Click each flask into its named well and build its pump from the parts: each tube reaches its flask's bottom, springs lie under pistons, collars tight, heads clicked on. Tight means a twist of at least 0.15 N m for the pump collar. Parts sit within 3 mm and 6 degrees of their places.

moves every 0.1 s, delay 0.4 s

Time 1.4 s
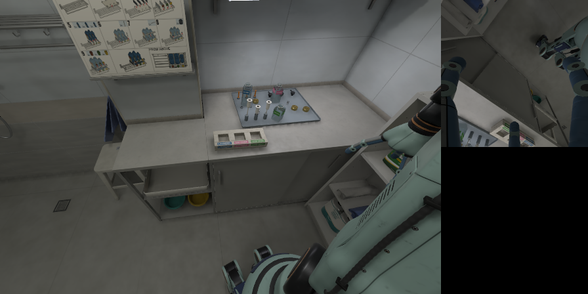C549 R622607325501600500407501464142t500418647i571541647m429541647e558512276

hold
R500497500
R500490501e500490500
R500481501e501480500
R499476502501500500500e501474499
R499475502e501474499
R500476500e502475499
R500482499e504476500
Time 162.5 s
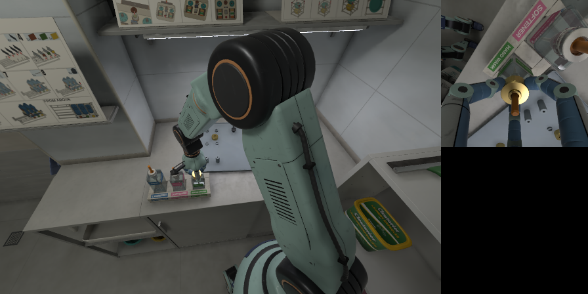C549 R472654345500600500493500600032t500477646i521512645m479512645e509527301

R500504500500556499500
R500504500500556499500
R500504501500556499500
R500504501500556499500
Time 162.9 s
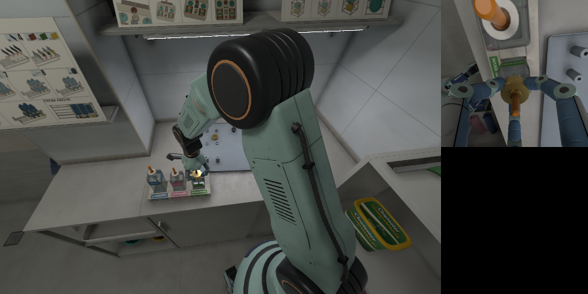C549 R472654345499600500577501564032t500477646i521512645m479512645e509526301

R500504501500556499500
R500504501500552499500
R500504500500533500500
R500504500500511500500
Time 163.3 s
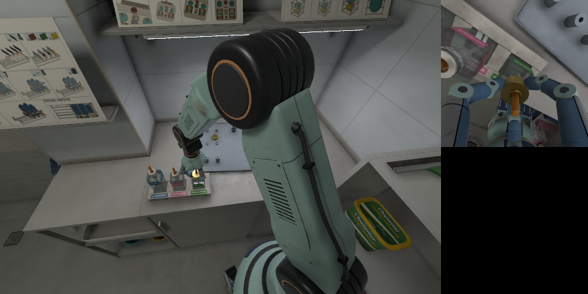C549 R471654345500600500600500495032t500477645i521513645m479512646e509527301

hold
hold
R500503500t500523489i470483481m530482481
Rt500508497i489494495m511493495
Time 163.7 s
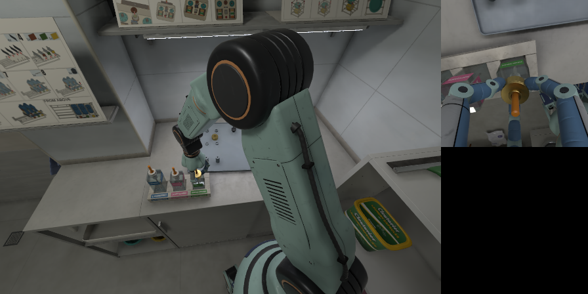C549 R471654345499600500579501439032t500477645i521513645m479512646e509527301

R500502500t500499500i501500500m499500500
Rt500497500i502501500m498501500
R500501500t500496500i503502500m497502500
R501500500500496500500
R501499500500477500500
R500500500500456500500t500498500i501501500m498501500
R500500500500447500500i502501500
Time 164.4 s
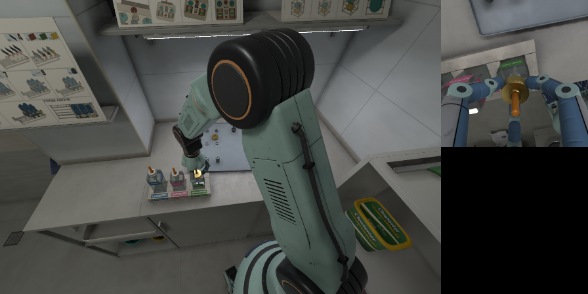C549 R472654345500600500579500439038t500474646i523514646m477513646e509527301

R500500500500445500500t500498501i502500501
R500500500499445500500t500498501
R500500500499445500500m499500501
R501500500500444500500
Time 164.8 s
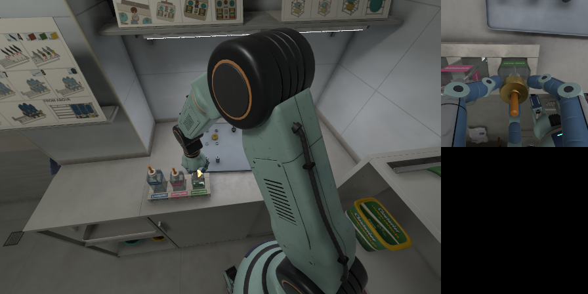C549 R472654345500600500599500490044t500471646i526516646m474515646e509527301

R501500500500445500500
R500500500499446500500
R499501500499445501500
R500501500499445501500
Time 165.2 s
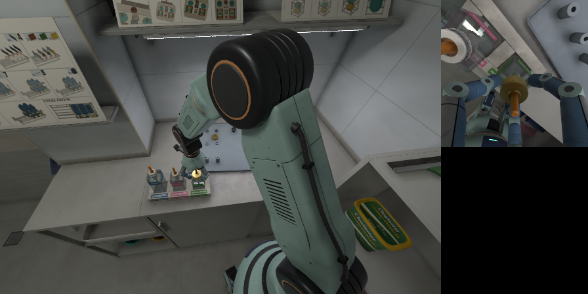C549 R472654345501600500574499567046t500469647i527515647m473515647e509527301

R501500500500445500500
R500500500500445500500
R499500500499445500500
R500500500499446500500
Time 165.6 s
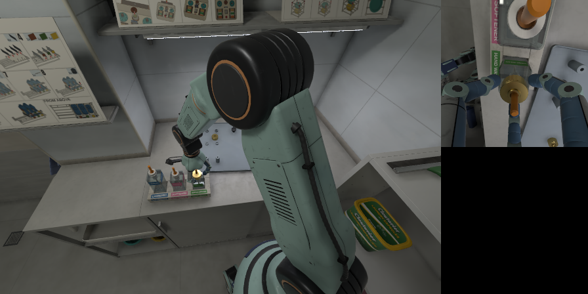C549 R472654345500600500510500599046t500469647i527515647m473515647e509527301

R500500500499445500500
R500500500500445500500
R500500500500445501500
R500500500499445501500
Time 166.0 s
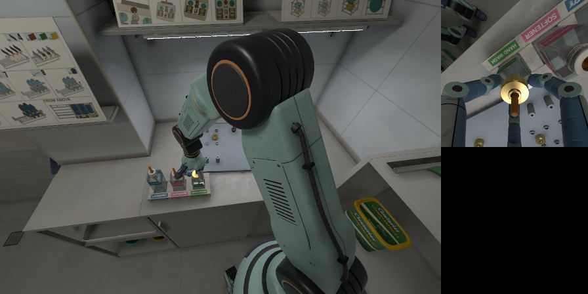C549 R472654345500600500433500574046t500469647i527515647m473515647e509527301

R500500500499445500500
R500500500500444500500
R500500500500445500500
R500500500500446500500
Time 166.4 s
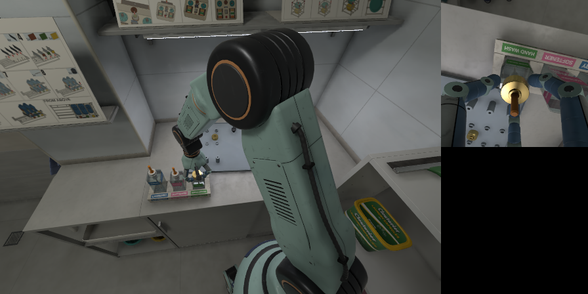C549 R472654345500600500400500501046t500469647i527515647m473515647e509527301

R500500500500445500500
R500500500499446500500
R500500500499445500500
R500501500500445501500
